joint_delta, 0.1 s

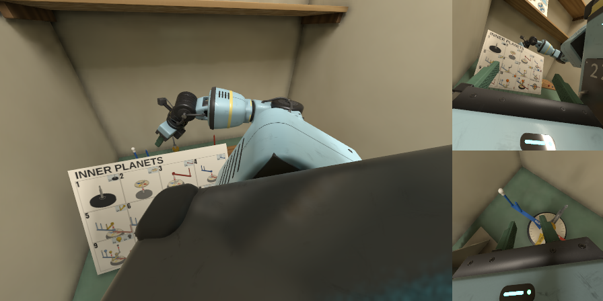R joints -39 78 67 112 -111 58 27, 464 -580 199, 64 -13 -76, -19 -98 1, 48. L joints 3 -2 -11 131 -85 70 -64, 290 -1 181, 15 -94 29, -98 -10 17, 110. Torso joints 428. Base. Head -80 37. Camera 118 -86 552, 14 -79 -60, -98 -18 0

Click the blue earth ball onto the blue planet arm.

R509411527557468558515500 L499500500498501500498500 T501 B500500500
